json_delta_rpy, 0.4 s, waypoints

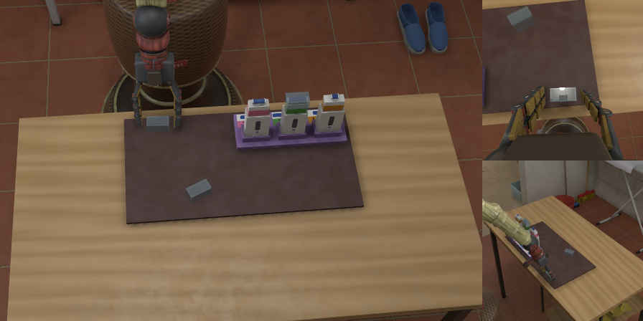R 495 -94 865, 35 -6 -93, -17 -99 0, 80. Camera 1551 -171 2442, -49 14 -86, 21 98 4

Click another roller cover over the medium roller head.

{"arm": {"position": {"x": 2.0, "y": -0.6, "z": -4.9}, "rotation": {"roll": 0.0, "pitch": -0.1, "yaw": 0.0}, "grip": 0.36}}
